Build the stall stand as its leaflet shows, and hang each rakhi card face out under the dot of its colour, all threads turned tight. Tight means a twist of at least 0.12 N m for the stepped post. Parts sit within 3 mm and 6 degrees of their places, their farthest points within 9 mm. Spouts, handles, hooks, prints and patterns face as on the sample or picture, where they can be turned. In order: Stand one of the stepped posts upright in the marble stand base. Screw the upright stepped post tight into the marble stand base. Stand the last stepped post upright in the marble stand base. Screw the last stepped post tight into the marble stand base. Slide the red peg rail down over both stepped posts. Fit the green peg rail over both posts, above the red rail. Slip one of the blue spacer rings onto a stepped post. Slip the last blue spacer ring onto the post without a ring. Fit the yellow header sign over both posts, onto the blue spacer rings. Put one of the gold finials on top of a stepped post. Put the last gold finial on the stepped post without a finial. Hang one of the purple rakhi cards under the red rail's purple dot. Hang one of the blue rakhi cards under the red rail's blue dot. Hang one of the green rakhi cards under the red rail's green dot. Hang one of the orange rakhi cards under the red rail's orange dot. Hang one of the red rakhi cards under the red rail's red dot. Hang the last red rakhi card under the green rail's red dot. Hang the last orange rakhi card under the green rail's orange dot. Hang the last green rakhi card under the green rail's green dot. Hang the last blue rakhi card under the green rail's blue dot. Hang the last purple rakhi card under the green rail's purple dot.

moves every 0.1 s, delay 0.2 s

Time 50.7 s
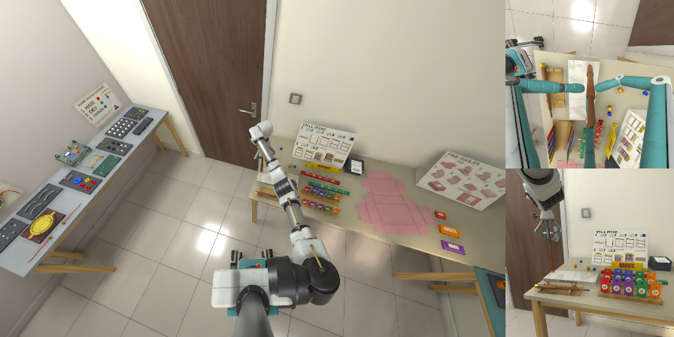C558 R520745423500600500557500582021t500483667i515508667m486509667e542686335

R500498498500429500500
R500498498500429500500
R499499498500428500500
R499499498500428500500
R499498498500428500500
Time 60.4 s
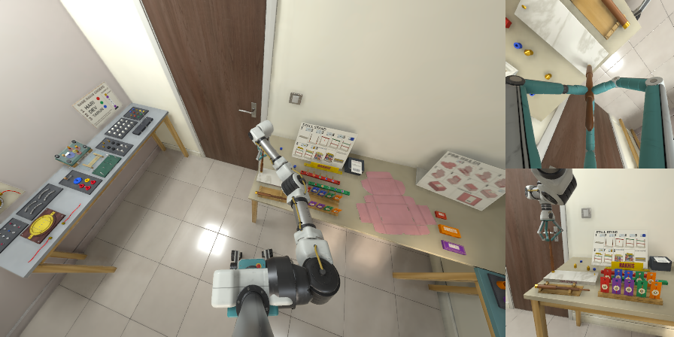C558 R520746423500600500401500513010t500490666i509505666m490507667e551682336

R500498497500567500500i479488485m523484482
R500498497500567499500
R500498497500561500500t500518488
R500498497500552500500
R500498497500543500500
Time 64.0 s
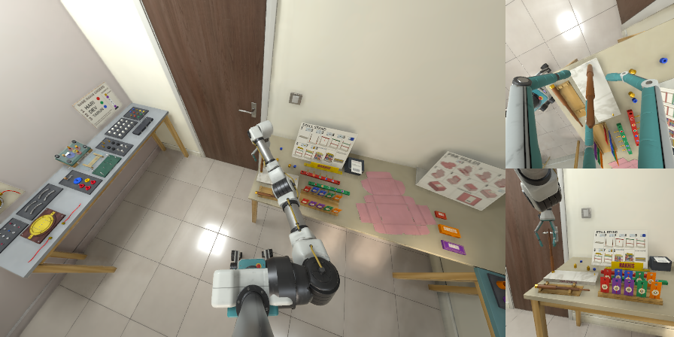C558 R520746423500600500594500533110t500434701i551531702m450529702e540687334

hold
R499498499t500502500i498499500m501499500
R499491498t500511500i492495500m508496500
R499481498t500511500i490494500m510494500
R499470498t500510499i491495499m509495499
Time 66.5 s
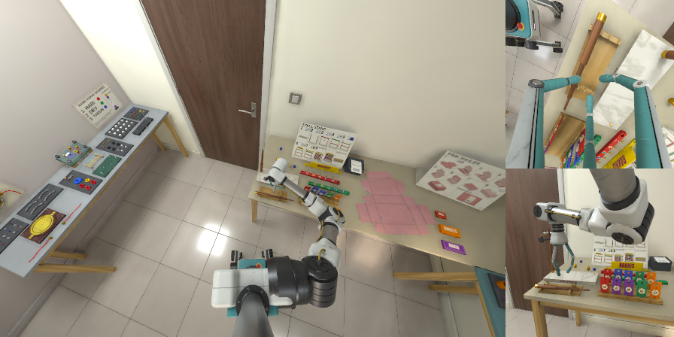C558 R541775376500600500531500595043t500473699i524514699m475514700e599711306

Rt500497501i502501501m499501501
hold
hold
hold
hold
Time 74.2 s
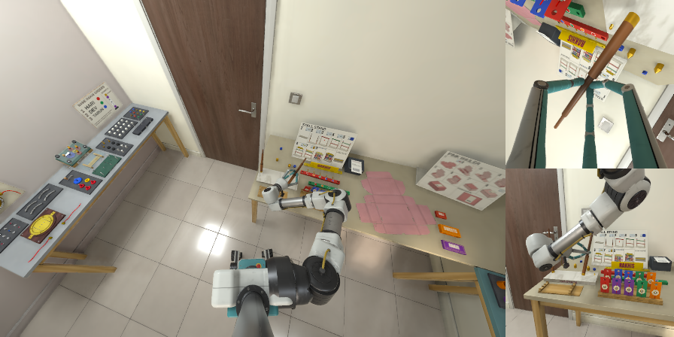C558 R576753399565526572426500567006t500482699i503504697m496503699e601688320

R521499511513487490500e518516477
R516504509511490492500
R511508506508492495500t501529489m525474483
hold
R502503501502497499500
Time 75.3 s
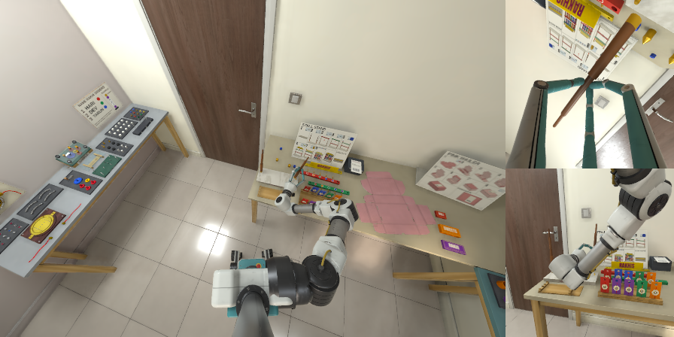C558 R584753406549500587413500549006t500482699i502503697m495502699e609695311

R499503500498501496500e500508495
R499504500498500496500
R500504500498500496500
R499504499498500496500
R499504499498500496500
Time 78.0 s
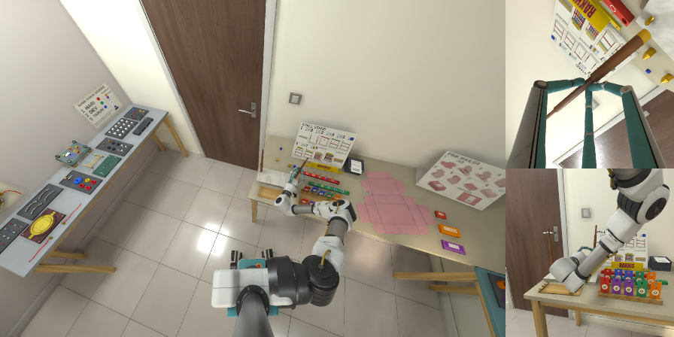C558 R584756406549499587415523548008t500482698i498504696m492502700e607697311

R499498499498500495500t501527490m535480479
R499498499498500495500e503505494
hold
hold
hold
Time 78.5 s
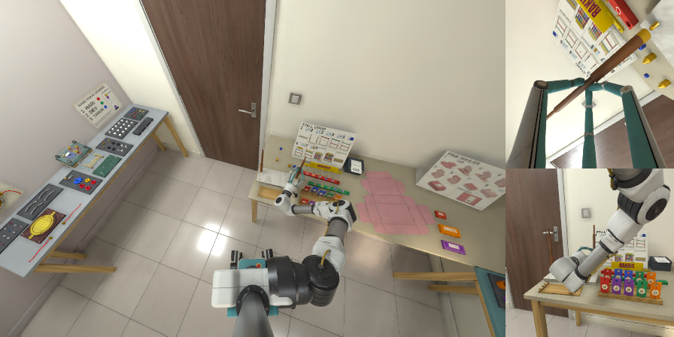C558 R584756406549499587417530547007t500482699i498504696m492502700e608697310

hold
R500501499500500501500t501527490m535481479
R500504499
R500505499
R499505499501500501500
R499504499m536482479
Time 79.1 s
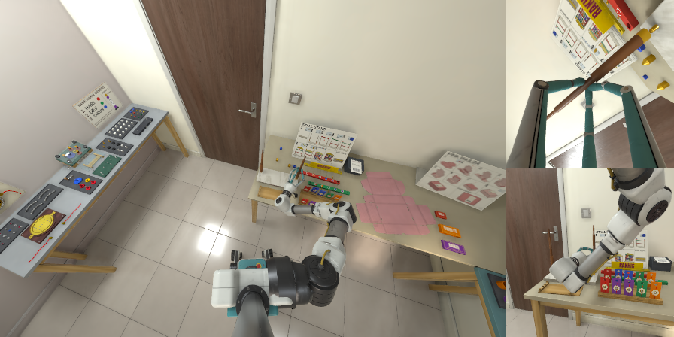C558 R584756406549500587418532547007t500483699i498504696m492502700e608698309

R499504499
R499504499
R499503499
R499502499
hold
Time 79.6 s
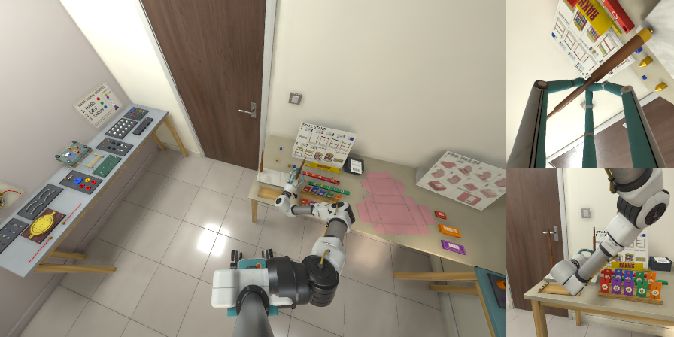C558 R584759406549499587417530547007t500483698i498504696m492503700e607700309

Rm537483478
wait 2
R499499499
hold
Rm538484478
hold
Rt500516495i487489493m524490489
R499500499501500502500t500503499i498498499m504498498
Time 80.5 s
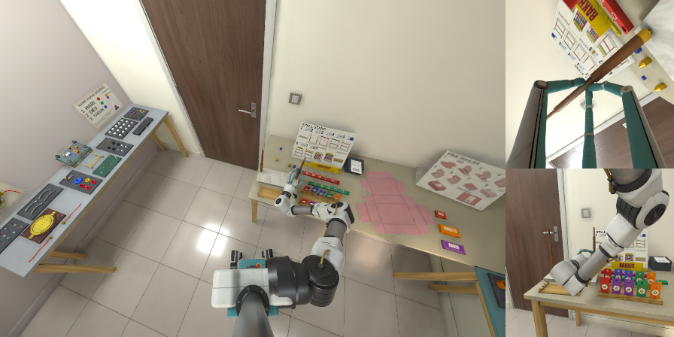C558 R585759407549499587417530547007t500483698i498504696m492503700e607700309

R499500499502500505500t500499500i501500500m499500500
R499500499505500509500t500499500i502500500m498500500
R499499499507500513500t500499500i503501500m498501500
R500498500509500515500t500498500i503501500
R500497499508500514500t500492500i513505502m492505499
Rt500491500i521507503m488508498
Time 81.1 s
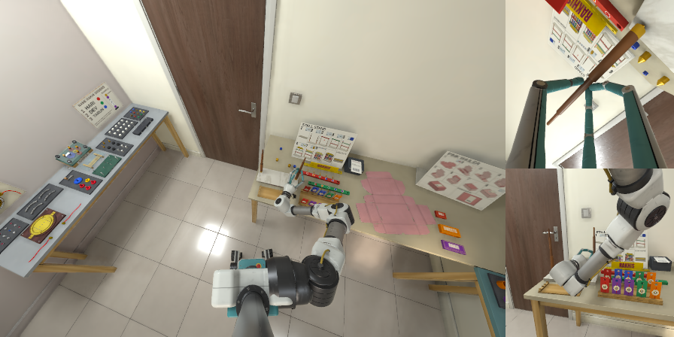C558 R584760406550500587415518549013t500480699i500506696m489504701e607701308

R499498499t500495500i517505503m488508498
Rt500500501m496504500
Rt500503501i503500501m501501501
Rt500504501m503499501
hold
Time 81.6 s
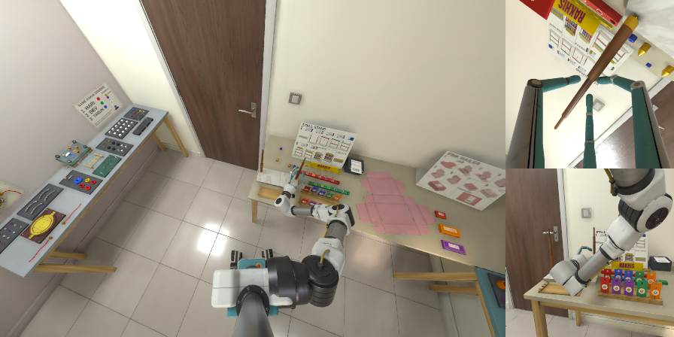C558 R585759406550500587413507549038t500473699i519512699m477513699e607702307

Rt500495502i507503502m494503502
Rt500472505i525514506m475514505
Rt500447503i546527504m454527503
Rt500442498i552530498m447531498
Rt500457494i539523494m461523494
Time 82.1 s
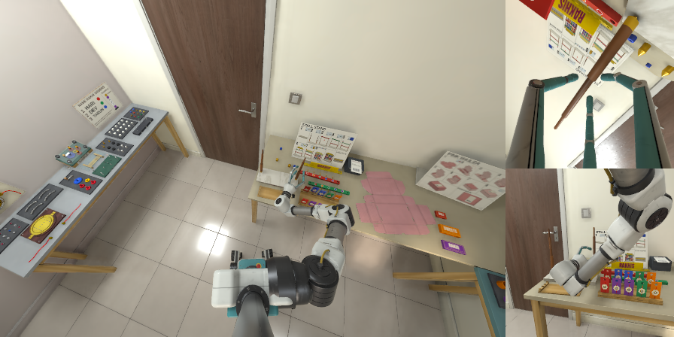C558 R584759406550500587413507549070t500458704i535520704m464520704e607702307

Rm480511495
hold
Rt500498500
R499498499t500502500i499499500m502499500
R500496500498499501500t500508500i494496500m507496500
R500492500496498503500t500512500i490494500m511494500
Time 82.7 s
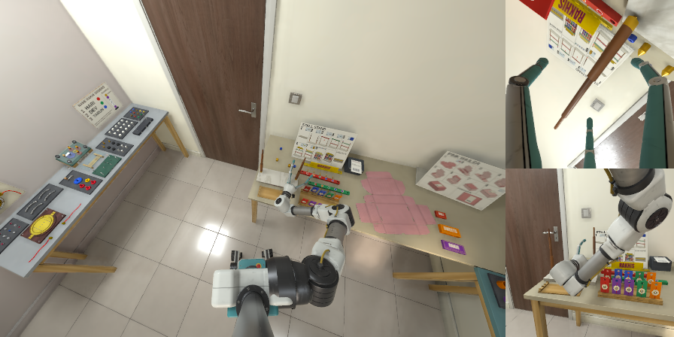C558 R584759406550500587413507549175t500404699i583548699m417548699e607702307

R501488500492496505500t500512500i490494500m510494500
R502484500489495507500t500512500i490494500m510494500
R502481501485493508500t500512500i490494500m510494500e532465490
R502479502482492508500t500512500i490494500m510494500e534459488
R502478502481492508500t500512500i490494500m510494500
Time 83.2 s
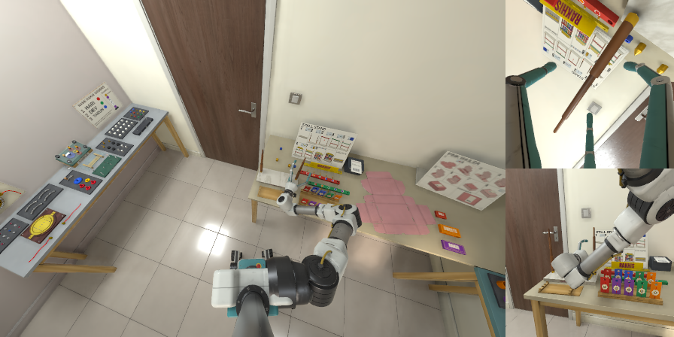C558 R585757407545511588411506545145t500422700i569540700m432539700e613697305

R502478502480492509500t500512500i490494500m510494500
R502479503479492509500t500512500i490494500m510494500
R502480503479491508500t500512500i490494500m510494500
R501481503479491507500t500512500i490494500m510494500
R501482503479491507500t500512500i490494500m510494500
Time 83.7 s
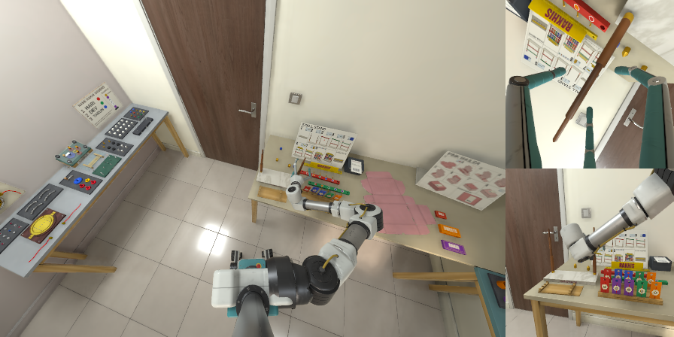C558 R585751408533541585406506533107t500441700i553530700m448530700e625681300

R501483503478491507500t500512496i490494500m511494500
R501484503478491506500t500512486i489494494m511494492
R500485503478491506500t500512476i489494484m511494482e504468501
R500487503478492505500t500512473i490494474m510494471
R500489503478492504500t500511482i491495474m509495476
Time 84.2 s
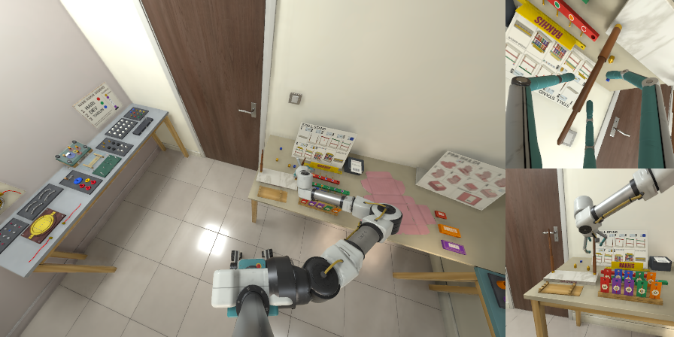C558 R585746409517568572402505519067t500462690i536520696m465520695e632668295

R500490502478492504500t500510492i492495484m508496486
R499491501477491503500t500509499i491495494m508495496
R499492501477491503500t500505500i494497499m505497499
R499494501477492502500t500503500i495497500m505497500
R499495501477492502500t500503498i497498498m503498498
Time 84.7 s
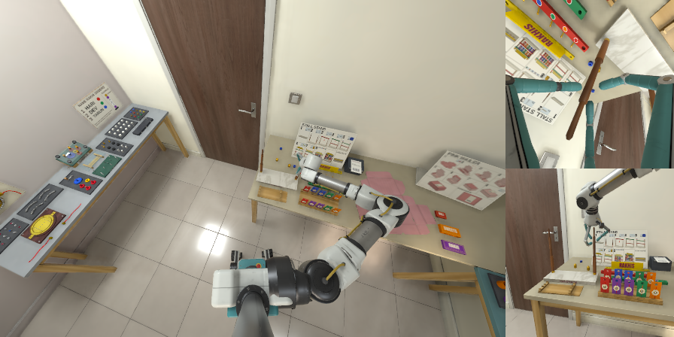C558 R585744409506587548400504505032t500479668i520511668m480511668e630657299

R499497500477492501500t500501500i498499500m502499500
R500497499477491500500
R500498499479492500500
R500498499482493500500e471495527
R501500498486495499500
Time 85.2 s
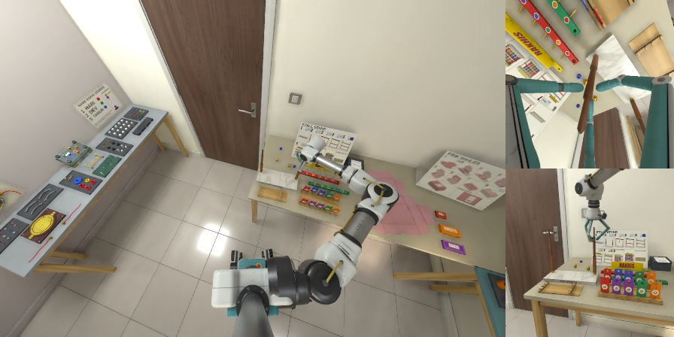C558 R585744408500598518400501492025t500481668i517509668m483509667e621651310

R501499498489496499500
R500499498493497499500
R499499498
hold
hold
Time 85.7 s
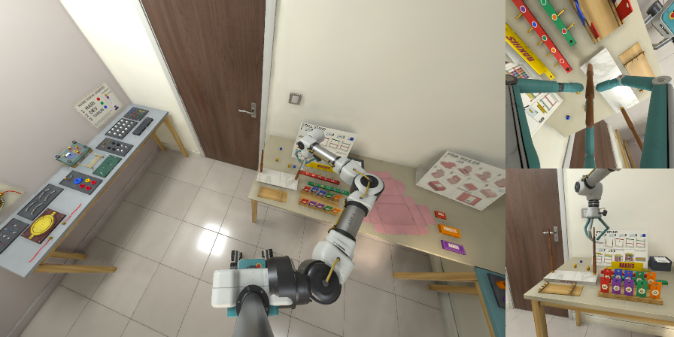C558 R586744406500600501401500485025t500481668i516509668m483509667e612650319

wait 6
R499498498500502500500t500505500i496498500m504498500
R498498497500503500500i495497500
Rt500505500m504498500
Rt500504500i496498500m504498500
Rt500503498i497499498m503498498
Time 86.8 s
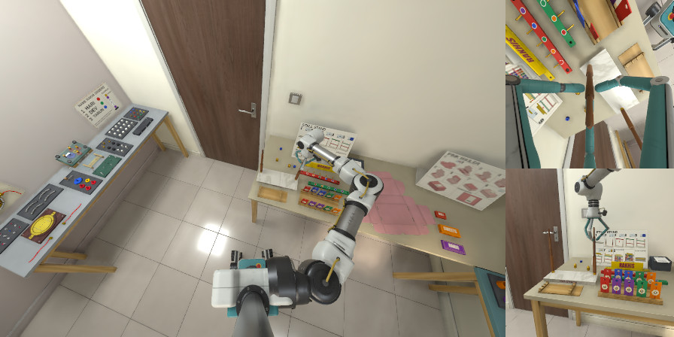C558 R586744406500600500401500487019t500485668i514508668m486508667e611650319

Rt500505497i495497497m505497497
Rt500507495i493496495m507496495
R499498499i494496496
R499498499500512500500t500506497i495496497m506496497
R499498499500534500500t500505498i496497498m505497498
R499498498500553499500e497498502
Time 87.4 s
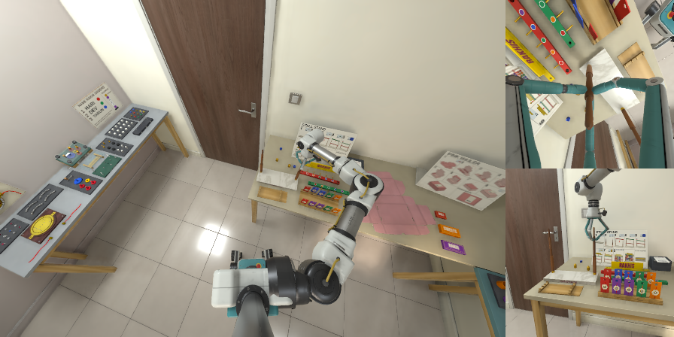C558 R586745406500600500401500488011t500488666i509506666m490506666e611650319

R499498498500564499500m504496498
R498498498500568500500i495498498
R499498499500569500500m505495497e497498502
R499498498500570500500t500506497i494497497m506494496
R499498498500570500500i493497496e496496504
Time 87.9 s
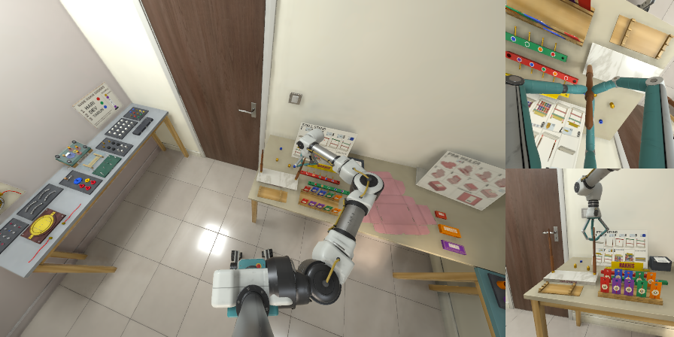C558 R586744406500600500415500553011t500488667i510505666m490507667e611649319

R499498498500570500500m506493496
R499498498500570500500t500506497
R499498498500569500500e497497502
R499498498500569499500
R499498498500570499500
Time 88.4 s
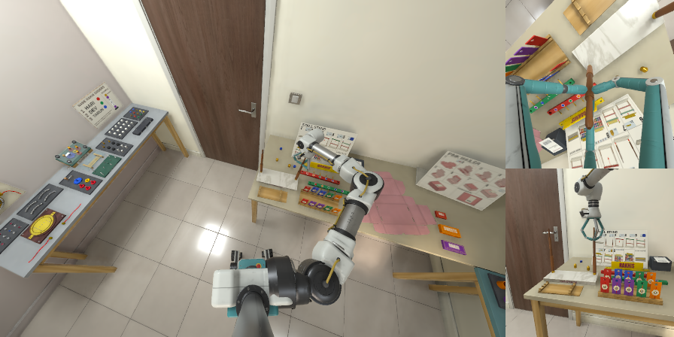C558 R586744406500600500498500600011t500489667i510505667m490507667e610647320

R499498498500570500500e497497502
R499498498501570500500
R499498498501570500500
R498498497500570499500e496496502
R498498497500569500500
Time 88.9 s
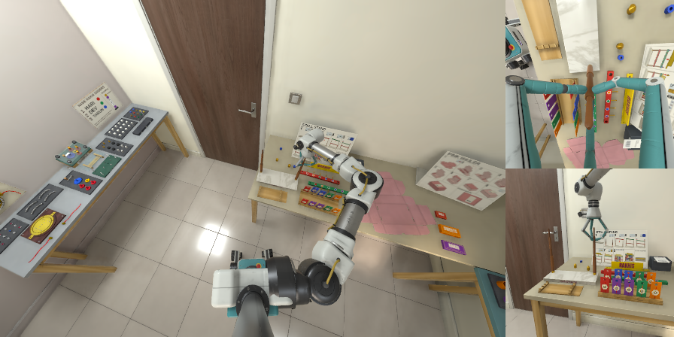C558 R586745406500600499583501556010t500489667i510505667m490507667e609645320

R498498498500569500500
R498498498500569500500e496496502
R498498498500559499500t500503498i496499498m503496498
R498498498500539499500t500501500i499500500m500500501
R498498498501508499500t500499500i501501500m499501500
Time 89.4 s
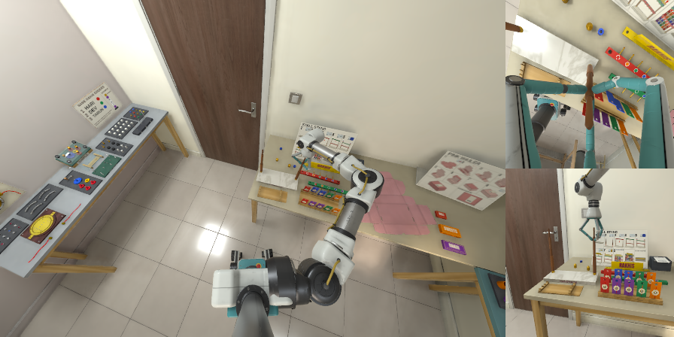C558 R586744406500600499592500461010t500488667i510505666m490507667e608643320

R498498498501474500500t500498500i501501500m498501500e501504500
R499499498501448500500t500497499i501501499m498501499
R499499498500434500500t500497500i502501500m497501500
R499499498500430500500t500497500i503501500e502509500
R499498499500429500500
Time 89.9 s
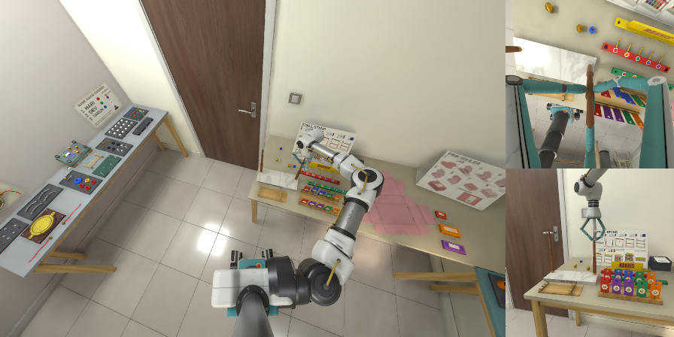C558 R586744406500600500590500456015t500486667i512507667m489508667e608642321

R499498499500428500500e500506501
R499498499500428500500i500501500m499500500
R499498499500428500500
R499498499500428500500m499500500e500507501
R499499498500428500500
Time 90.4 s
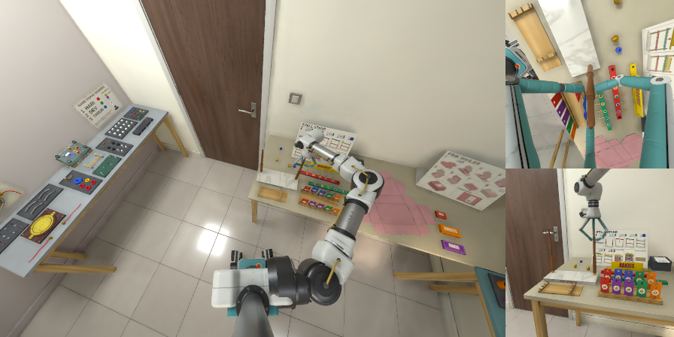C558 R586744406500600500585500553021t500483667i515508667m487509667e609645320

R499499498500429500500e500506501
R499499498500429500500
R499498499500428500500e500505500
R499498499500428500500
R499498499500428500500
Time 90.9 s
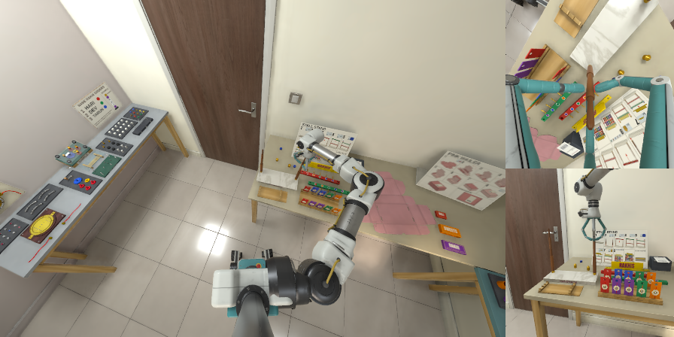C558 R586744406500600500499500600021t500483667i514508667m486509667e610647320

R499499499500428500500e499505501
R499499498500428500500
R499498499500428500500
R498498498500428500500e499504501
R499498499500429500500
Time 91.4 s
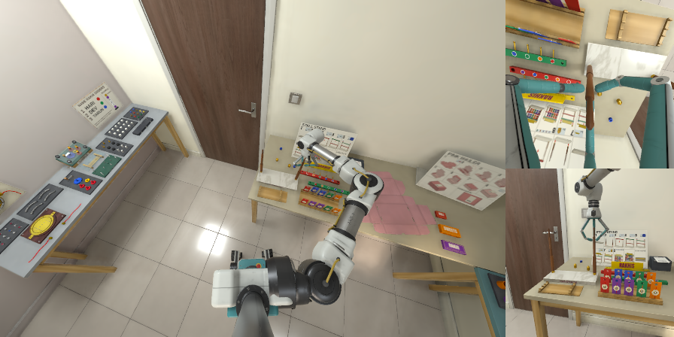C558 R586744406500600500414500550021t500483667i514509667m486509667e611649319

R499498499500429500500
R499498499500428500500e499506501
R499499498500428500500
R499499498500428500500e500504499
R498499498500428500500
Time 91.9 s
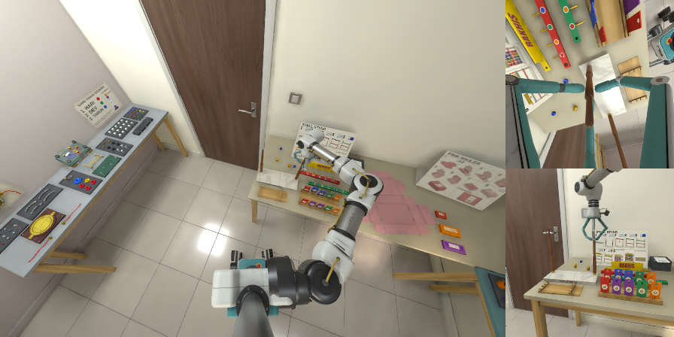C558 R586744406500600499412500452021t500483667i514509667m486509667e611650319

R499498499501428500500e499501502
R499498499501428500500
R499498499500440500500t500504500i496498500m504497500
R499498498500460500500
R499499498500480500500t500504501
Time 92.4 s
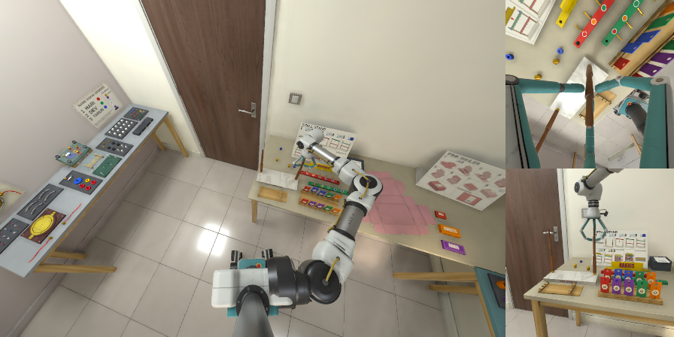C558 R586745406500600500496500400021t500483667i514509667m486509667e611651319

Rt500501500
Rt500503498i496497498m503498498
Rt500506496i493496496m506496496
R499499499500500500500t500507496i493495496m507496496
Rt500507496i493495496m507496496
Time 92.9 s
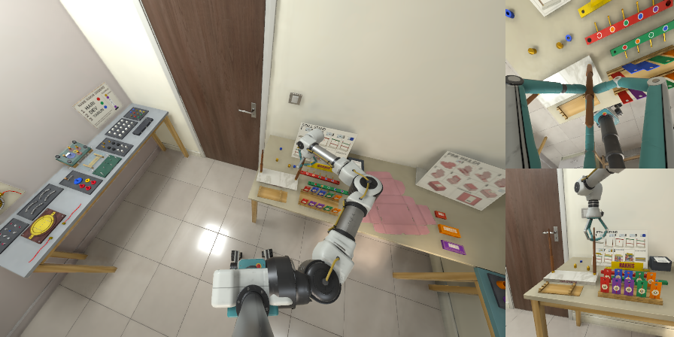C558 R586745406500600500531500405013t500487667i511507667m490506667e612652319

Rm507496497
R498498499500504500500
R498498499500523500500t500504498i495497498m504498499
R499498499500545500500
R499498498500561500500
